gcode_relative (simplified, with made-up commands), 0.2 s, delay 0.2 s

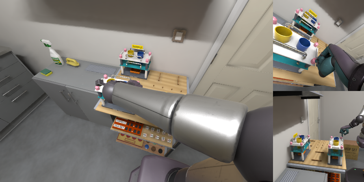R 373 306 1063, 18 -2 -98, 97 -17 19, 0, tips 21 44 80, 18 46 124, 7 44 75, -10 40 66, -22 38 60. Base. Camera 15 176 1517, 64 19 -75, 28 -96 0

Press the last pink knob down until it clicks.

G91 G1 X-0.8 Y-0.6 Z-3.3
